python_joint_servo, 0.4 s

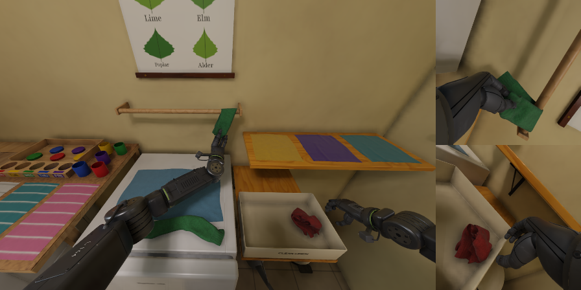R joints -63 80 39 111 66 -23 13, 440 -438 132, 17 3 -98, 97 18 18, 36, tips 13 15 105, 18 63 105, 3 64 106, -11 64 102, -23 66 92. L joints 60 8 -72 63 127 45 85, 729 -12 332, 62 -32 72, -79 -18 59, 0, tips 13 -34 105, 18 -42 106, 3 -40 106, -10 -38 102, -23 -40 92. Torso joints 714. Base. Head 0 34. Camera 140 -3 663, 82 0 -57, 0 -100 0
right.servo_j([-1.100, 1.395, 0.687, 1.937, 1.155, -0.397, 0.221])
right.gripper.move(0.036)
right.move_thumb(0.013, 0.015, 0.105)
right.move_index(0.018, 0.063, 0.105)
right.move_middle(0.003, 0.064, 0.106)
right.move_ring(-0.011, 0.064, 0.102)
right.move_little(-0.023, 0.066, 0.092)
left.servo_j([1.047, 0.141, -1.256, 1.105, 2.214, 0.787, 1.489])
left.gripper.move(0.000)
left.move_thumb(0.013, -0.034, 0.105)
left.move_index(0.018, -0.042, 0.106)
left.move_middle(0.003, -0.040, 0.106)
left.move_ring(-0.010, -0.038, 0.102)
left.move_little(-0.023, -0.040, 0.092)
torso.move(0.714)
base.move(0.000, 0.000, 0.000)
head.move(-0.001, 0.600)

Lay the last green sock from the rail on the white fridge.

right.servo_j([-1.101, 1.395, 0.687, 1.937, 1.155, -0.396, 0.221])
right.move_index(0.018, 0.062, 0.105)
right.move_middle(0.003, 0.064, 0.105)
right.move_ring(-0.011, 0.065, 0.102)
left.servo_j([1.129, 0.310, -1.347, 1.347, 2.210, 0.681, 1.315])
left.move_thumb(0.019, -0.075, 0.077)
left.move_index(0.014, -0.018, 0.092)
left.move_middle(0.005, -0.026, 0.098)
left.move_ring(-0.010, -0.039, 0.103)
